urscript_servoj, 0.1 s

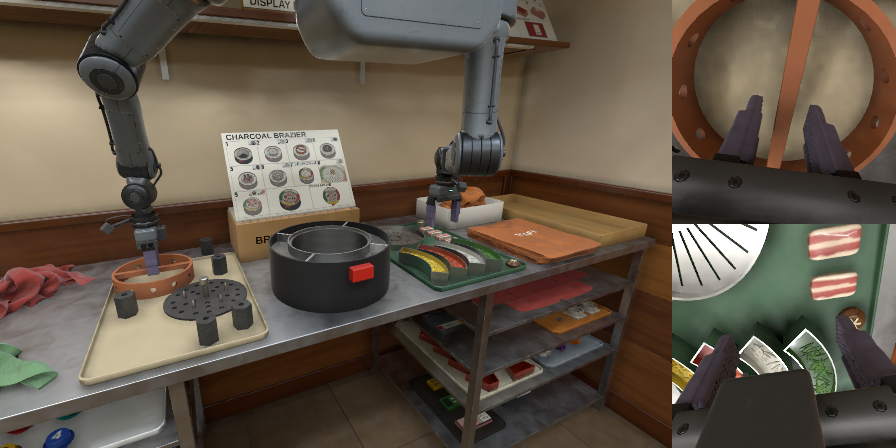R joints -11 -7 34 100 -8 -86 -28, 300 -420 103, 0 0 -100, 2 -100 0, 94. L joints 56 42 -110 49 -41 6 13, 457 466 49, 0 0 -100, 100 -2 0, 40. Torso joints 739. Base. Camera -564 374 448, 87 -40 -30, -42 -91 -1
servoj([-0.1943, -0.1198, 0.5986, 1.7388, -0.1435, -1.5082, -0.4879]) # right
rq_move(0) # right
servoj([0.9848, 0.7362, -1.9145, 0.8523, -0.7234, 0.1073, 0.2243]) # left
rq_move(145) # left
set_torso([0.739])
set_base([0.000, 0.000, 0.0000])

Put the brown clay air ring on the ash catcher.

servoj([0.9810, 0.7337, -1.9147, 0.8471, -0.7190, 0.1069, 0.2235]) # left
set_base([0.000, 0.000, -0.0001])
